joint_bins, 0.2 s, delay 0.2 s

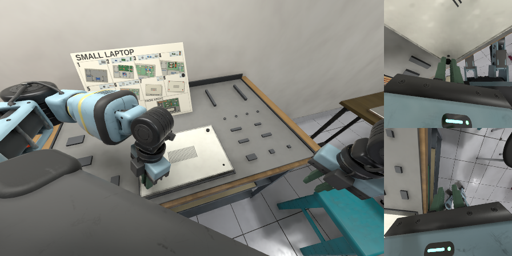R joints 116 57 -89 122 -93 89 -85, 435 -250 86, 1 0 -100, -51 -86 0, 20. L joints 106 48 -87 137 98 -100 67, 276 202 61, -34 14 -93, -39 -92 1, 12. Torso joints 378. Base. Head 21 50. Camera 196 28 476, 60 23 -77, 36 -93 0

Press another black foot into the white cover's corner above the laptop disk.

128 128 128 128 128 128 128 46 125 128 126 127 124 129 126 1 128 128 128 128 128 128
